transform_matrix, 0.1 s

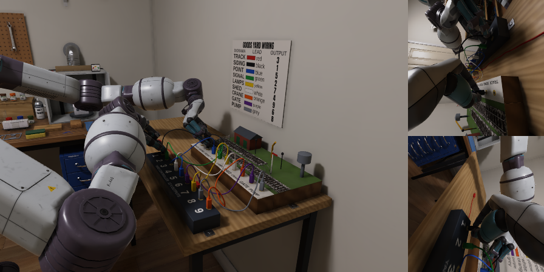R 677 82 73, 69 -6 -72, 16 98 8, 0, tips 21 47 152, 24 72 154, 9 55 79. L 847 38 87, 36 -63 -69, 81 57 -10, 0, tips 22 -44 153, 24 -69 155, 9 -56 79. Base. Camera 416 -832 445, 41 85 -33, 90 -43 1
right matrix: -0.707 0.159 0.689 0.677 0.168 0.984 -0.056 0.082 -0.687 0.076 -0.722 0.073; gripper: 0.000; thumb: 0.021 0.047 0.152; index: 0.024 0.072 0.154; middle: 0.009 0.055 0.079
left matrix: -0.458 0.814 0.356 0.847 0.527 0.572 -0.629 0.038 -0.716 -0.101 -0.691 0.087; gripper: 0.000; thumb: 0.022 -0.044 0.153; index: 0.024 -0.069 0.155; middle: 0.009 -0.056 0.079
base: 0.000 0.000 0.000

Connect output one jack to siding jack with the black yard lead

right matrix: -0.711 0.161 0.684 0.678 0.165 0.984 -0.060 0.079 -0.683 0.070 -0.727 0.063; thumb: 0.027 0.076 0.140; index: 0.030 0.042 0.141; middle: 0.009 0.056 0.079
left matrix: -0.461 0.813 0.355 0.849 0.529 0.573 -0.626 0.038 -0.713 -0.101 -0.694 0.075; thumb: 0.029 -0.075 0.140; index: 0.031 -0.037 0.140
